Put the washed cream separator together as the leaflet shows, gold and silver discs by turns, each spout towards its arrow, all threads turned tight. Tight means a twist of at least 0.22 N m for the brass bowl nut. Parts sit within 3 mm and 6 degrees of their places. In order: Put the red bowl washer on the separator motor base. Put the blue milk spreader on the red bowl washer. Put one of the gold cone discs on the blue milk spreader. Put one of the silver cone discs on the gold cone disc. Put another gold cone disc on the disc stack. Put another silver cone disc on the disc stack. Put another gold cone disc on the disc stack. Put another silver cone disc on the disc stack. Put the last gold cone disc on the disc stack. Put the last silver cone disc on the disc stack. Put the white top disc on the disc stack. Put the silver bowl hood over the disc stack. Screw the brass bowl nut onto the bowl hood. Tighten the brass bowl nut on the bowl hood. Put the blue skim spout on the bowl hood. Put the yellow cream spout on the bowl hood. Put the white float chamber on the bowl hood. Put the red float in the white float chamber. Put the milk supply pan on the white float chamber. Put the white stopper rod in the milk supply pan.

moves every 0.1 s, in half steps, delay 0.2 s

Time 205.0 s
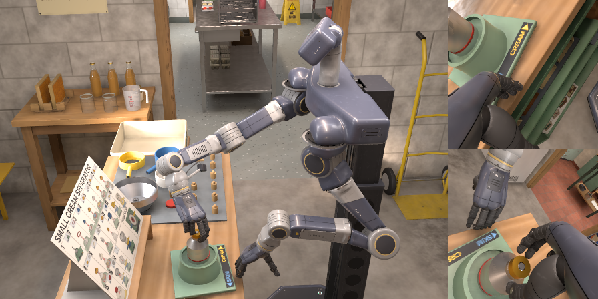C530 R472732525500600500558500419043t516517625i524575625m506575625r490540566l479539560e500689604 L521766515523597494589477462096t515512623i521394624m504394625r487393622l472396602e608722499

Rt500512500i500488500m500489501
Rt500504499i499498500m500499500
Rt501514496i499496498m500497498r500500498l500500498
Rt503529489i498488495m500490494r500500497
Rt504536485i498483494m500485493r500500497l501500497
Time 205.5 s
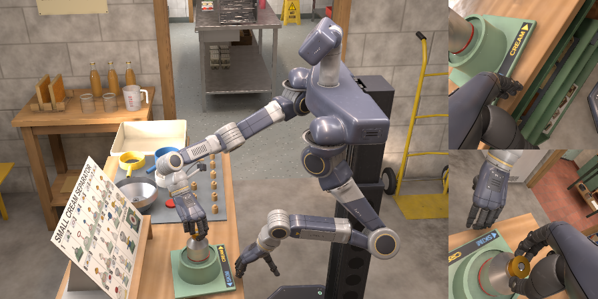C530 R472732525500600500558500419028t515524625i524567626m506567626r490540566l479539560e500689604 L521766515523597494589477462096t515512623i521394624m504394625r487393622l472396602e608722499

Rr500500497
Rt505536485i497480494m499484494r500500497l501501498
Rr500500497l501501498
Ri497480493r500500497l500500498
R504498501t505536484l500500498
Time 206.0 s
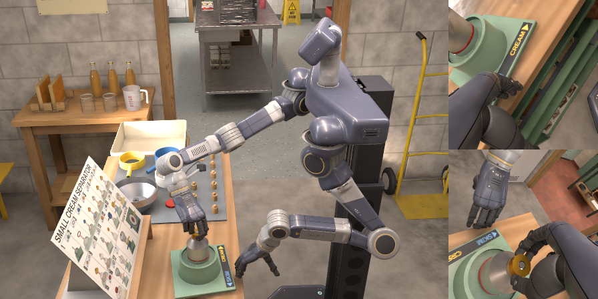C530 R471732525500600500558500418024t514528624i524567625m506566624r490540562l479539556e500689604 L521766515523597494589477462096t515512623i521394624m504394625r487393622l472396602e608722499

Rr500501497l500500498
hold
Rl500501498
hold
R504498501500504500500r499501499
R504500501500522500500
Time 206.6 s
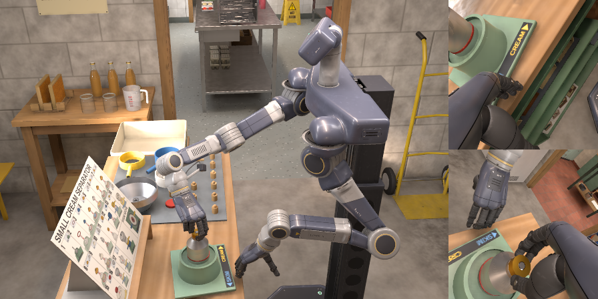C530 R472732525500600500558500419024t514527624i524566625m506565624r491541557l479541552e500689604 L521766515523597494589477462096t515512623i521394624m504394625r487393622l472396602e608722499

R504500501500542500500e494532546
R503498501500552500500
R503498501500554500500
R503498501498554501500t508537484r500501499l500501500
R502498499498554501500
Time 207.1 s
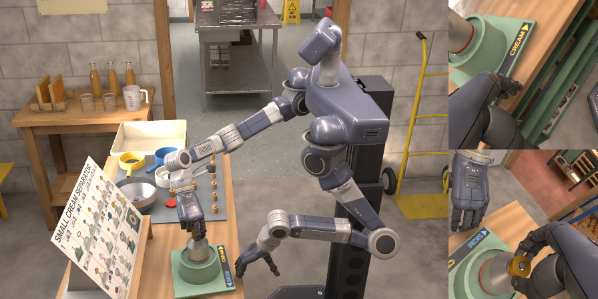C530 R472732525500600500530500405023t512527624i524565625m506565624r490542556l478541551e499695612 L521766515523597494589477462096t515512623i521394624m504394625r487393622l472396602e608722499

R502498499500554500500
R502498499500550500500
R502498499500532500500t512537484
hold
R500498500t515537484m500483493
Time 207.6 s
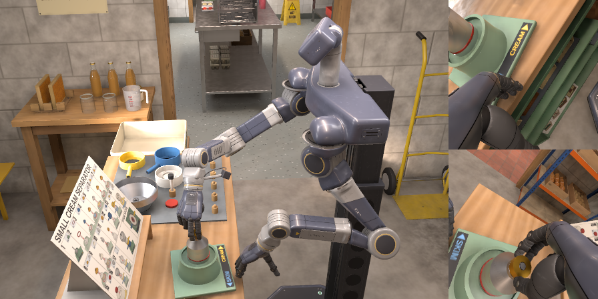C530 R472732525500600500483500401023t509527623i525564625m506566625r490543556l478542551e501703620 L521766515523597494589477462096t515512623i521394624m504394625r487393622l472396602e608722499

hold
R500498500501506502500
R500498500501532502500t516536485i496483494
R501498502500556500500
R501498502500544500500e503504501
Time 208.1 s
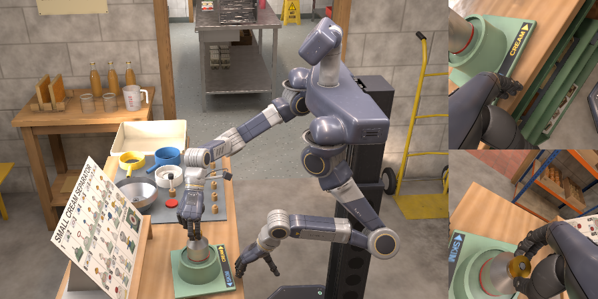C530 R472732525500600500478500402023t510527624i525564625m507566625r490543556l478542551e501703621 L521766515523597494589477462096t515512623i521394624m504394625r487393622l472396602e608722499

R502498499500518500500
Rt518535485i497483494m498484493
Rt519535485i497484494
R501498502500508500500
R501498502500534500500t519534485
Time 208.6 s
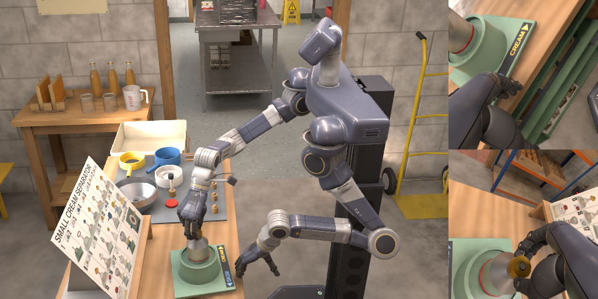C530 R472732525500600500456500410024t509527624i525564625m507566625r490543556l478542551e502704621 L521766515523597494589477462096t515512623i521394624m504394625r487393622l472396602e608722499

R501498502500556500500t519535485
R497498503501544502500t507534485i496484494m499482492
R494498508t491525488i498487495m499483492
Rt491510497i498487496m499483493
Rt491507498i499488496m499486494
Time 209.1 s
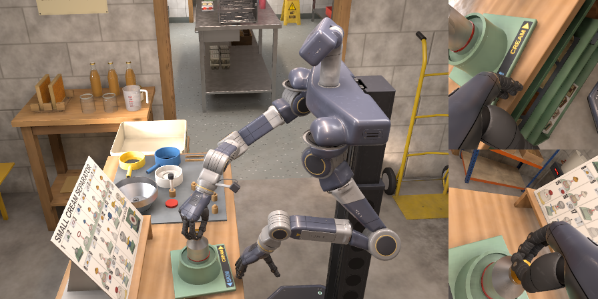C530 R472732523500600499433499426000t529553614i522558623m506562624r490543556l478542551e503705618 L521766515523597494589477462096t515512623i521394624m504394625r487393622l472396602e608722499

R504496507500500500500t490505499i499488497m500486495
Rt490507498i499487496m500485494
Rt491508497i498486495m500485494
Rt491509496i498486495m499484494
R501500510t494509496
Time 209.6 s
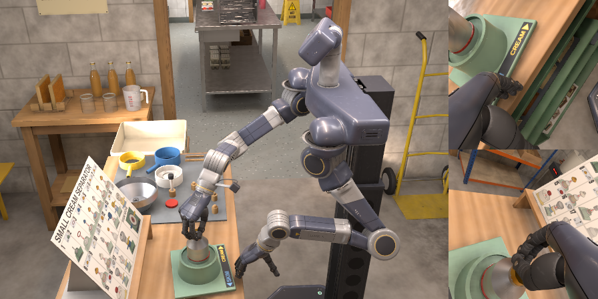C530 R472732523500600498433498426000t528553617i523558625m506561625r490543556l478542551e503705618 L521766515523597494589477462096t515512623i521394624m504394625r487393622l472396602e608722499

R501502515t493502499i499491497m499489495r500500501l501499501
R501502521504502501500t491485504i500503499m500501498r500497503l501498503
R501502521t489469507i501515501m500511500r500498506l501497505
R499502522t489464508i501516501m500512500r500499508l501498506
R498502520504502499500t486459508i501511501m500511500r500500506l500499505
Rt482458506i500504500m500504500r500500504l500500503
Rt485478500
